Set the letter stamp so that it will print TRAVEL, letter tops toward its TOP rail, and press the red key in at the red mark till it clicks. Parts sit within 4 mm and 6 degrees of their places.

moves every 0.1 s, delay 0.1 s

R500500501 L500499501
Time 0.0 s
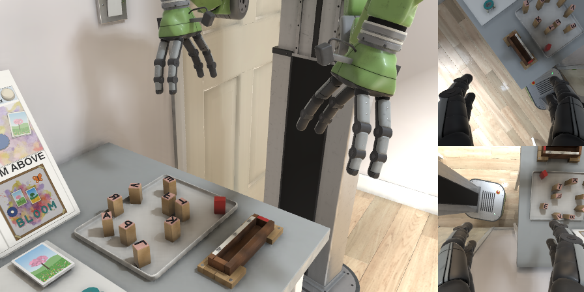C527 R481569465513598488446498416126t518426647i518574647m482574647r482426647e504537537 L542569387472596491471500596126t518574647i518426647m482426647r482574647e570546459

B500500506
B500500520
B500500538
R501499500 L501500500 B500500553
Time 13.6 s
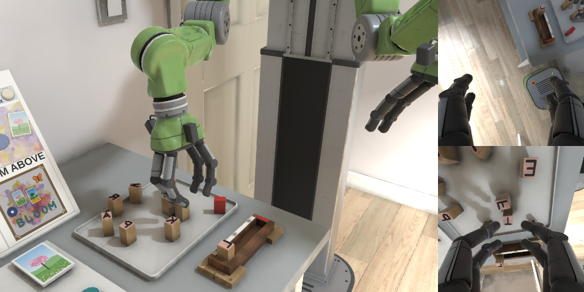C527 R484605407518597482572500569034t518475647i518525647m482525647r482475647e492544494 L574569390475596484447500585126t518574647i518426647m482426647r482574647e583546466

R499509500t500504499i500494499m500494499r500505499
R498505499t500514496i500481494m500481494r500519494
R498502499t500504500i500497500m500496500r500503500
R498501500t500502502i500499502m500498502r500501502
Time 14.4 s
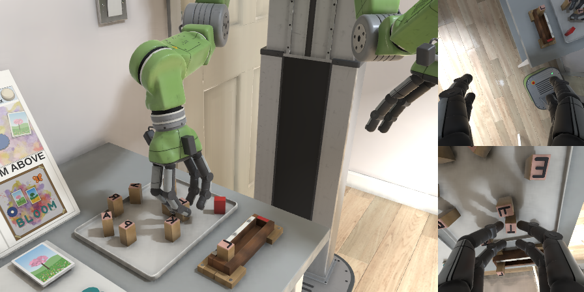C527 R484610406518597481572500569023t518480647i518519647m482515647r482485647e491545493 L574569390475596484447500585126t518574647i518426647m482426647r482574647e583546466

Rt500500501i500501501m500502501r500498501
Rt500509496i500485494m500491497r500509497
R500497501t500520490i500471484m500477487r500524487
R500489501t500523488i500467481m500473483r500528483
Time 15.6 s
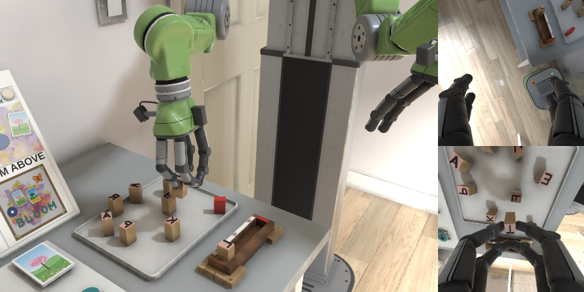C527 R485596406513598486540508591012t518485646i518513645m482505644r482494644e492540490 L574569390475596484447500585126t518574647i518426647m482426647r482574647e583546466

R511494498500464508500t500512495i500482492m500487494r500513494
R511496498501464508500t500511495i500483492m500489494r500512494
R511496497501464507500t500510496i500484493m500490495r500511495
R512497497502464507500i500485494r500510495
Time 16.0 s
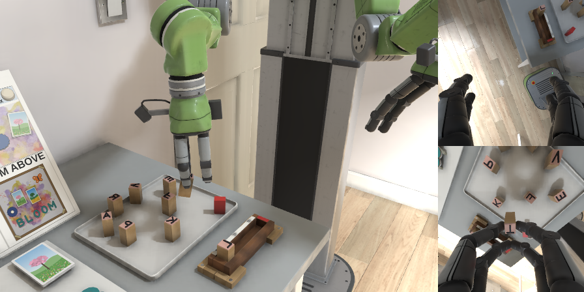C527 R489593405507599491489510599012t518485646i518513646m482505644r482494644e493537487 L574569389475596484447500585126t518574647i518426647m482426647r482574647e583546466

R512498497502464507500i500486494m500491495
R512498497503464506500m500491496r500509496
R512498498503464505500
R512499498504464505500
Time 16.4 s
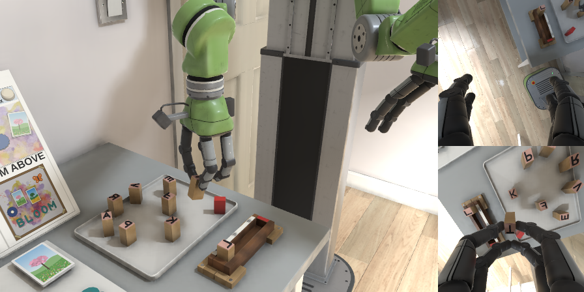C527 R494593403501600497441503581013t518485646i518513646m482505644r482494644e496533482 L574569389475596484447500585126t518574647i518426647m482426647r482574647e583546466

R512499498504463504500
R511499497505463504500i500486495
R511500497505464503500
R512500497506464503500e508487487
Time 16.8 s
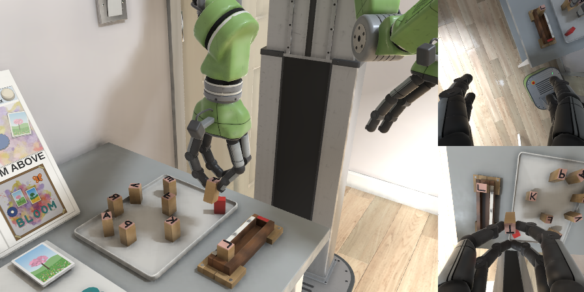C527 R498593402495600502409495540013t518485646i518514646m482505644r482494644e498530478 L574569389475596484447500585126t518574647i518426647m482426647r482574647e583546466

R512500498506464503500t500509496i500486494m500492496e508485487 Le500500500
R512500497507464502500e509486486 Le500501500
R511501498508464502500t500508497i500487495r500508497
R512500497508464501500
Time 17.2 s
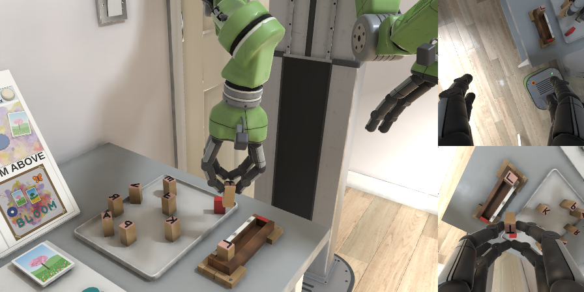C527 R503593400489599507401489490013t518485646i518514646m482506644r482494644e502524473 L575569389475596484447500585126t518574647i518426647m482426647r482574647e583546467

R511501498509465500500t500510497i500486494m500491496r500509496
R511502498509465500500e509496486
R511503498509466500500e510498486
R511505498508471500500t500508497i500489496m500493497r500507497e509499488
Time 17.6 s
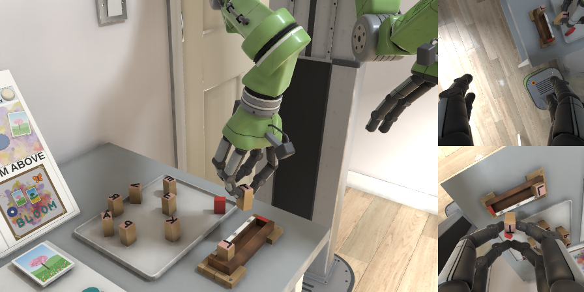C527 R508594399483598512419493442013t518485646i518514646m482505644r482494645e505520467 L575569389475596484447500585126t518574647i518426647m482426647r482574647e583546466

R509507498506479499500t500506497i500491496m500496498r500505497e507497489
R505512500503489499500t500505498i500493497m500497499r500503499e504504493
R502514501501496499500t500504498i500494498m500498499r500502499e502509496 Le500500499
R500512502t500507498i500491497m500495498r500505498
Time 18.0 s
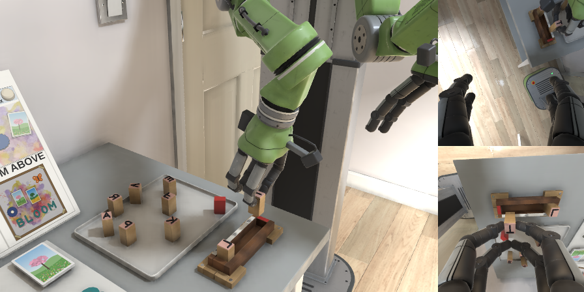C527 R511597398479597515441500419014t518484646i518514646m482506644r482494644e509520462 L575569389475596484447500585126t518574647i518426647m482426647r482574647e583547466

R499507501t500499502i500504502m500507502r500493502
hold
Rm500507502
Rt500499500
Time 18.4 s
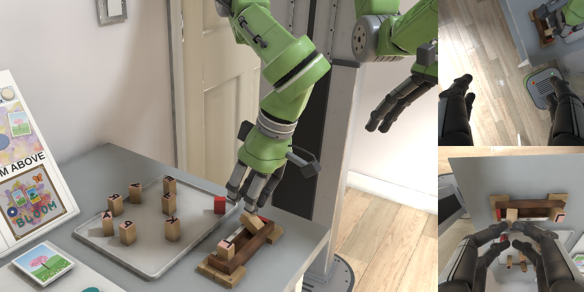C527 R511601398479597515442500419008t518487646i518511646m482510646r482489646e509523462 L574569389475596484447500585126t518574647i518426647m482426647r482574647e583547466

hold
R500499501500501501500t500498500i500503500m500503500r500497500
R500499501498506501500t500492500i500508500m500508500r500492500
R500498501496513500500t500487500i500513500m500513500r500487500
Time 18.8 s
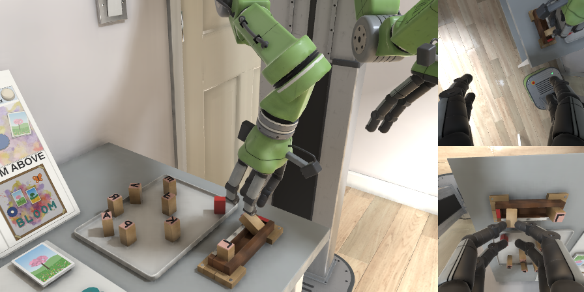C527 R511601398479596515441500420014t518485647i518515646m482515647r482485647e509523462 L575569389475596484447500585126t518574647i518426647m482426647r482574647e583547466

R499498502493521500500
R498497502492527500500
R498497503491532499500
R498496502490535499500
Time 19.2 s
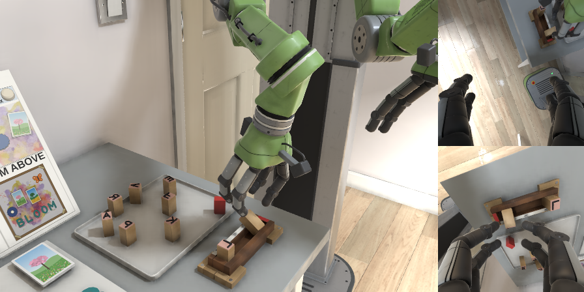C527 R511600398483598512419493442037t518473647i518527646m482526647r482474647e507525465 L575569389475596484447500585126t518574647i518426647m482426647r482574647e583547466

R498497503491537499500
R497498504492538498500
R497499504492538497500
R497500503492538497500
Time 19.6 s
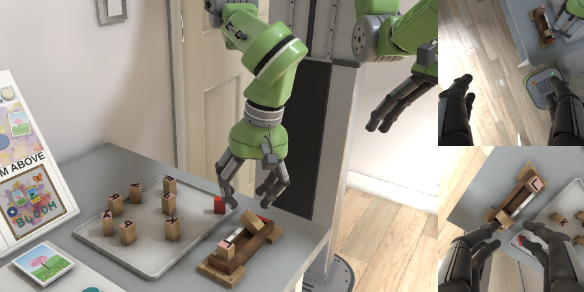C527 R511599399490599507401491492038t518473647i518527646m482527647r482473647e505530470 L575569389475596484447500585126t518574647i518426647m482426647r482574647e583547466

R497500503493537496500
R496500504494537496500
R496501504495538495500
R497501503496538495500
